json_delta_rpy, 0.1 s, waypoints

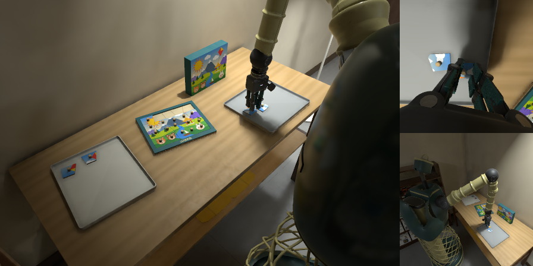R 347 -582 59, 0 1 -100, 71 71 0, 22. Base. Camera 307 462 859, 19 -69 -69, -96 -27 0

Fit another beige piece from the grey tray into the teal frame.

{"arm": {"position": {"x": -1.4, "y": -0.7, "z": -0.7}, "rotation": {"roll": -0.5, "pitch": 0.1, "yaw": 0.1}}, "base": {"forward": 0.1, "left": 0.1, "turn_left": 0.0}}
